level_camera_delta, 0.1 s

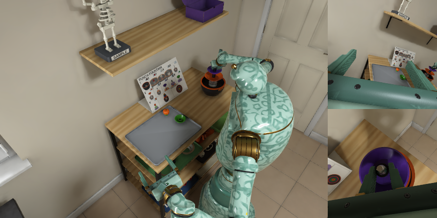R 363 1051 1538, -10 80 60, 99 1 15, 27. L -73 791 486, -49 7 87, 86 -17 49, 110. Base. Camera 1289, -3 70 72, 100 4 0

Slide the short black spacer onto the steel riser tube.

R501500499500500500515 L500500500
